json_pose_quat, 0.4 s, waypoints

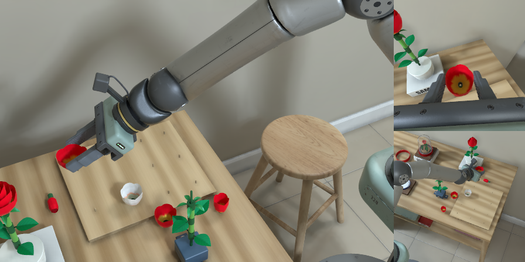R 683 -271 174, 79 -21 -57, -25 -97 0, 50. Base. Camera 759 399 849, -32 -65 -69, -90 43 1
{"arm": {"position": [0.683, -0.271, 0.174], "rotation": [0.059, 0.879, -0.114, 0.458], "gripper": 0.050}, "base": [0.000, 0.000, 0.000]}

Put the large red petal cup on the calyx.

{"arm": {"position": [0.592, -0.163, 0.225], "rotation": [0.008, 0.887, -0.016, 0.462], "gripper": 0.047}}
